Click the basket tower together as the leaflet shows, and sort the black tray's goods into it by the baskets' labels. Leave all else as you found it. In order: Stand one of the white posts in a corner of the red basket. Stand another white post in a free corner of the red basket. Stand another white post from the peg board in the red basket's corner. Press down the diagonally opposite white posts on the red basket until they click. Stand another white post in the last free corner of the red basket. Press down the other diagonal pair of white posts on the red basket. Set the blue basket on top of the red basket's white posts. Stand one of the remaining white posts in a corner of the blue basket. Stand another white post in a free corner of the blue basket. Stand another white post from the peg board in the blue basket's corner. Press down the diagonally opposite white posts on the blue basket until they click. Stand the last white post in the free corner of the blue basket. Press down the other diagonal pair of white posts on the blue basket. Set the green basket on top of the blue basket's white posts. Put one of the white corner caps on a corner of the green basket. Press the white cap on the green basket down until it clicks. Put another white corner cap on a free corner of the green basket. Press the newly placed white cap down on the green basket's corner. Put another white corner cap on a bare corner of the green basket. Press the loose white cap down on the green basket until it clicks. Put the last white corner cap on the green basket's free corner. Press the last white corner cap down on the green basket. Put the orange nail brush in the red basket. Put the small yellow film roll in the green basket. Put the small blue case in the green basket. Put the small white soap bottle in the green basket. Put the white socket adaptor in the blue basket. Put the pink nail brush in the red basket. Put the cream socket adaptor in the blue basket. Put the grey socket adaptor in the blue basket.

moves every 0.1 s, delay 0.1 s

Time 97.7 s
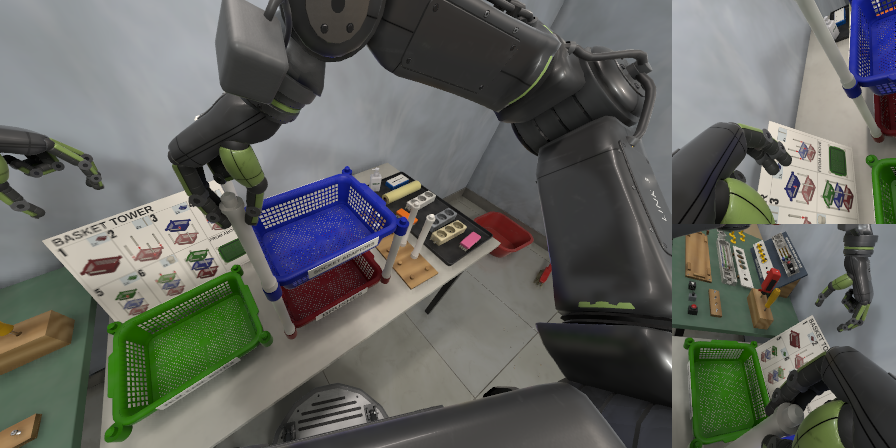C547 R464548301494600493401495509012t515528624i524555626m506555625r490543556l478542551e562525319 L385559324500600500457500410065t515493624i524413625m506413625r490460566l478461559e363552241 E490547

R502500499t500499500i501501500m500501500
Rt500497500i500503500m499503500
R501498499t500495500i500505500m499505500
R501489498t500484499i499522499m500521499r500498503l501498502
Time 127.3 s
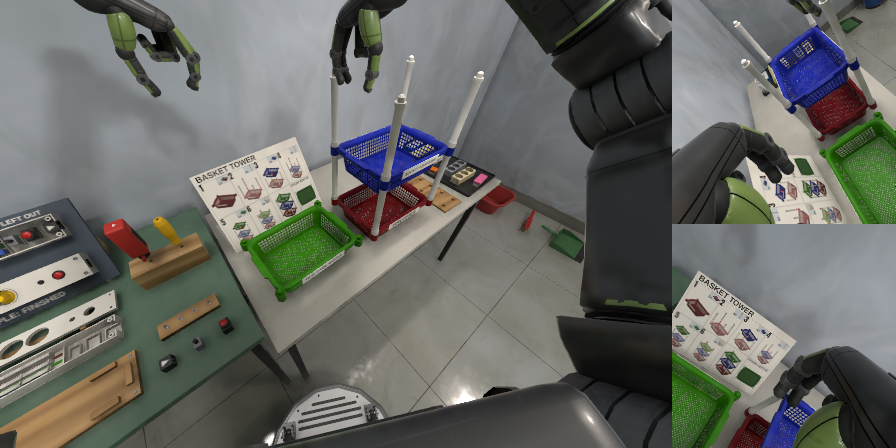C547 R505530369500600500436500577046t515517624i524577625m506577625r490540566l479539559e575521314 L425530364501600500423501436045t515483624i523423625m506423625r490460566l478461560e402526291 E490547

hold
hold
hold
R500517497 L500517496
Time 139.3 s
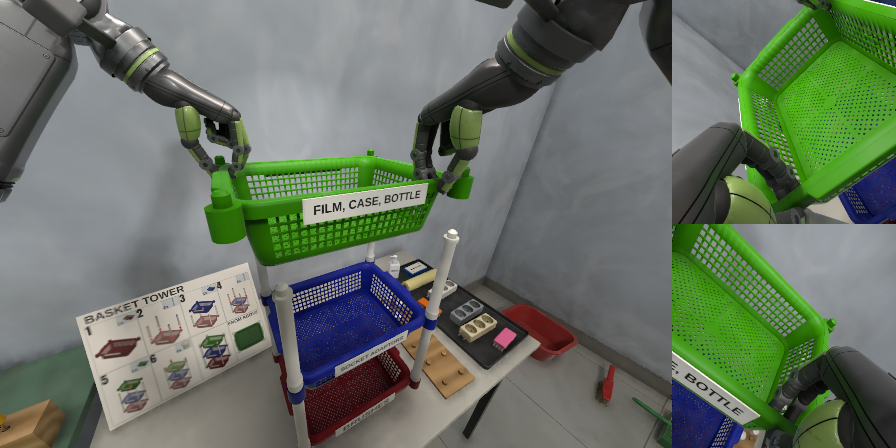C526 R530521328502599510457491590009t514534624i523558625m504558625r490543556l478542551e596522288 L452520343502599511410506458009t516470624i523445625m509446624r490457556l478458551e400530289 E494526

Lm496514492 B514482503
B509489502
hold
hold
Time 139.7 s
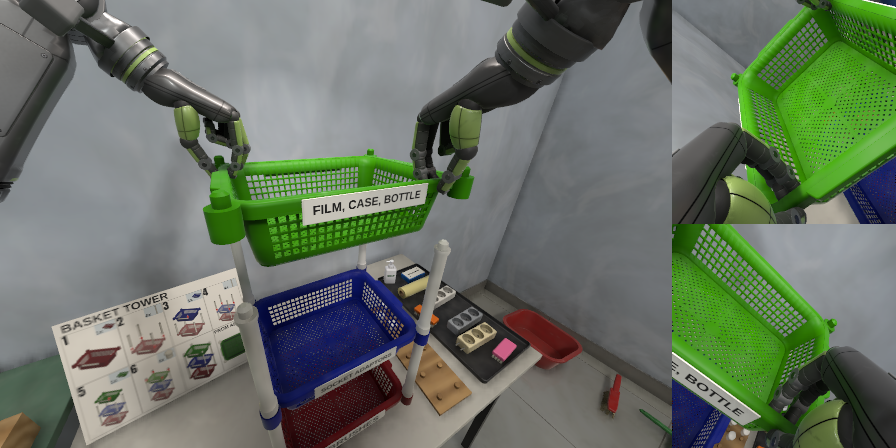C526 R529521328502599510457491590009t514534624i523558625m503558625r490543556l478542551e596522288 L452520343502599511410506458009t516470624i523445625m509446624r490457556l478458551e399530289 E494526

hold
hold
hold
hold
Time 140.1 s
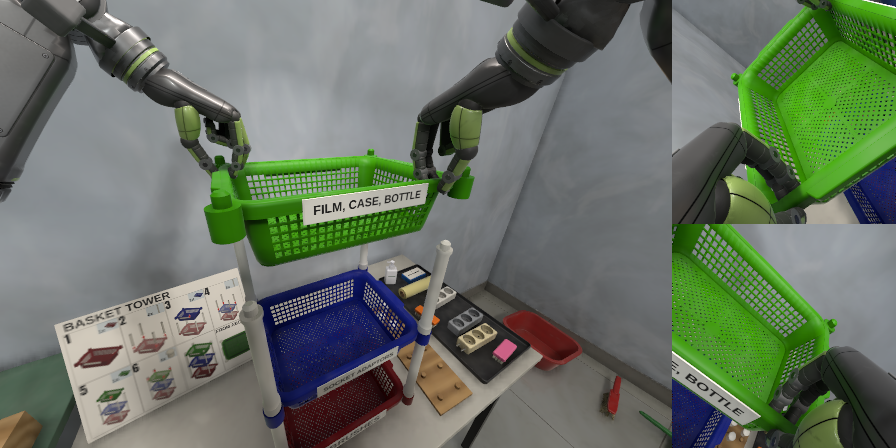C526 R530520328502599511457491590009t514534624i523558625m503558625r490543556l478542551e598523290 L452520343503599511410507458009t516470624i523445625m509446624r490457556l478458551e402530291 E494526

hold
hold
Lt500474490i498511495m496515491
Rt500524490m502483490
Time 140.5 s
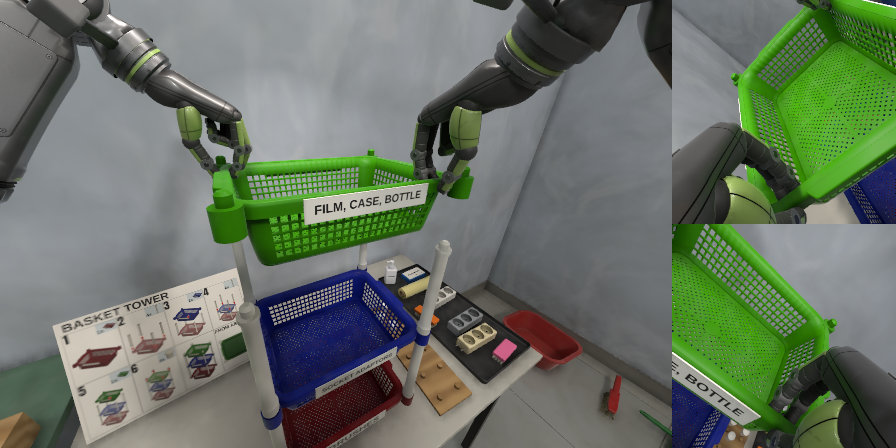C526 R530521329502599510457491590009t514534624i523558625m503558625r490543556l478542551e597523289 L452520344502599511410507458009t516470624i523445625m509446624r490457556l478458551e401530290 E494526

R499502498 L499502498
R500514499502500499500 L499515497502499500500
R501525499503499499500 L498526496503499499500
R501526499 L497528497502499499500
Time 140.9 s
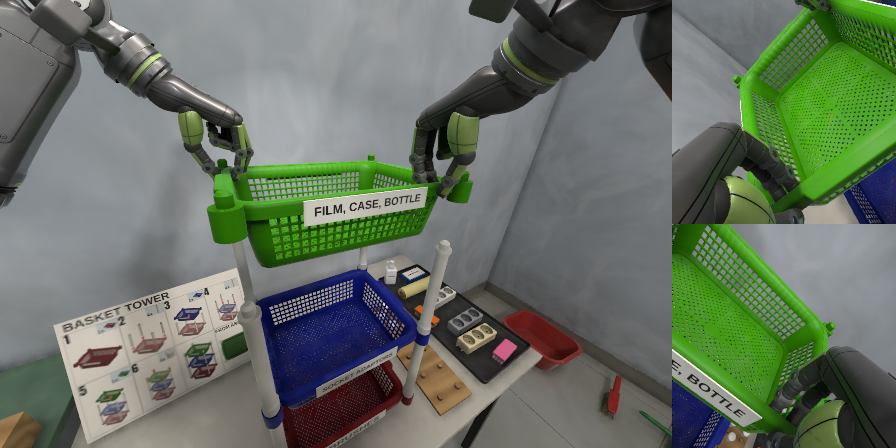C526 R530524329502599512456490589009t512533624i523557625m501557625r490543556l478542551e598524290 L453523343502599512410507458009t514469624i522445625m505445625r490457556l478458551e399532290 E494526

R501523498m504482490 L498524498
R501522498 L498522498
R501519498 L499519498
R500511499m498486492 L500511499
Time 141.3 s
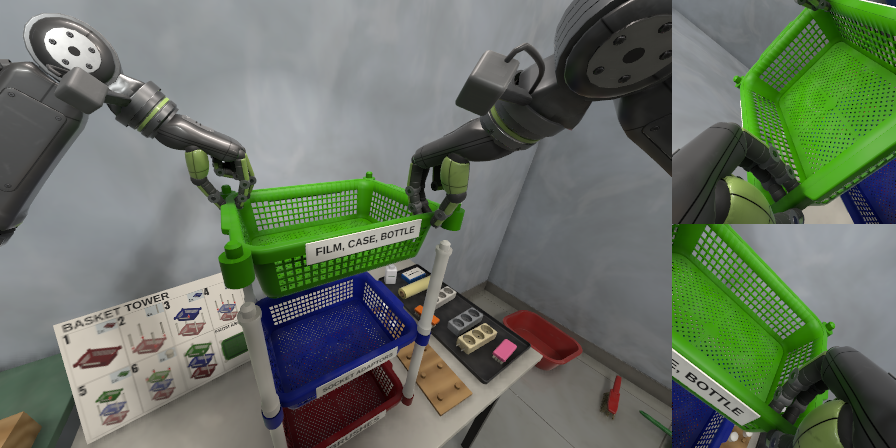C526 R530535328502599513455489589009t514533624i523557625m507556624r490543556l478542551e603530289 L452534343503599514410509458009t514469624i522445625m505445625r490457556l478458551e393542289 E494526

hold
R500499498
hold
R500499498501500500500m500485491 L499500498
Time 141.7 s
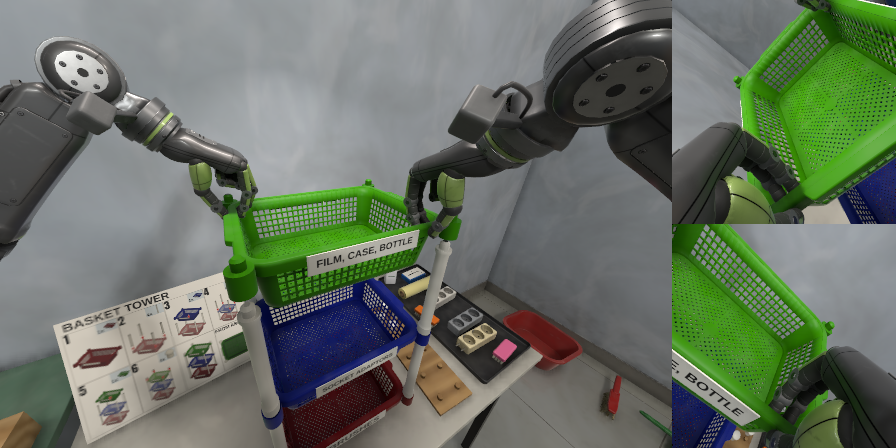C526 R530538329503599513456489589009t514533624i523557625m505557624r490543556l478542551e604532289 L452537343504599514410509457009t514469624i522445625m505445625r490457556l478458551e392544289 E494526

R501503499502499499500 L500504498502499500500
R502507500503499499500m502484490 L500508497503498500500
R502508500m505483489 L499509498
R502507499 L499507498
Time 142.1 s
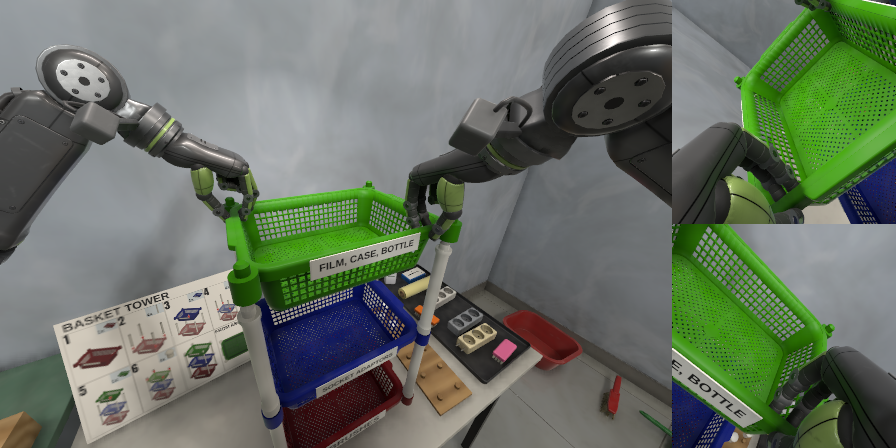C526 R530540329503599516454487588009t512532624i523557625m501557624r490543556l478542551e605533289 L453539343504599516410510457009t514469624i522445625m505445625r490457556l478458551e390546288 E494526

R501507499m502484491 L499507499
R500508499m501485492 L499508499500500500500
R501508500 L499509499
R501506499 L500507499
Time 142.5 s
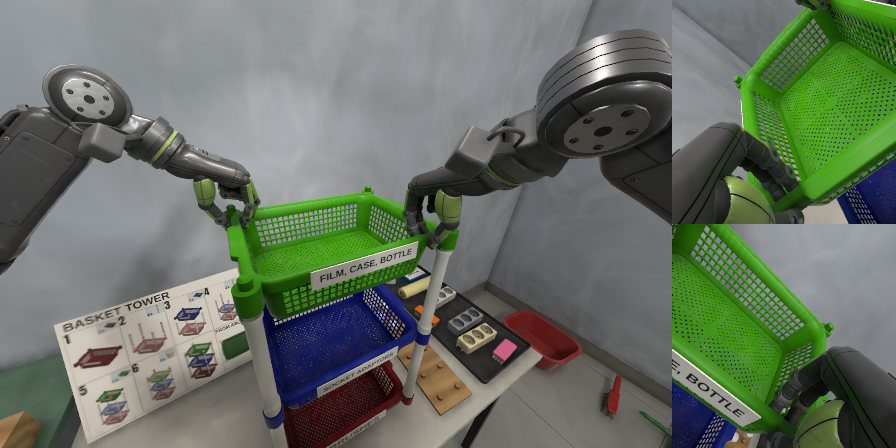C526 R530543329503599516455487588009t513533624i523557625m504556624r490543556l478542551e606535289 L453543343504599516410511457009t514469624i522445625m505445625r490457556l478458551e389548288 E494526

R501504498t499526490m496488494 L500505499
R500504499
hold
Rt500525491m499486493
